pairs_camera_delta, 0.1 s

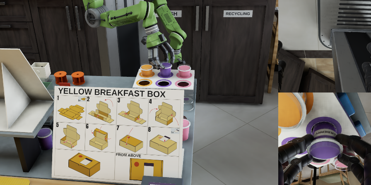R 113 -127 1647, 35 92 20, 69 -40 60, 32, tips 19 -23 145, 18 24 145, -18 29 146, -18 -28 146. L 187 -118 2153, -9 74 66, -82 32 -47, 126, tips 18 74 147, 18 -74 147, -18 -74 147, -18 74 147. Base. Camera 1604, -5 -87 -50

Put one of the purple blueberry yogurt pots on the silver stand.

R: position x=+1 y=+9 z=+5 rotation rx=-0.1 ry=+0.1 rz=-0.1 grip=-15 thumb thumb_x=+0 thumb_y=+7 thumb_z=-3 index index_x=+1 index_y=-11 index_z=-3 middle middle_x=+1 middle_y=-19 middle_z=-6 ring ring_x=+1 ring_y=+19 ring_z=-6 | L: position x=+0 y=+0 z=+0 | base forward=+0 left=+0 turn_left=+0.0
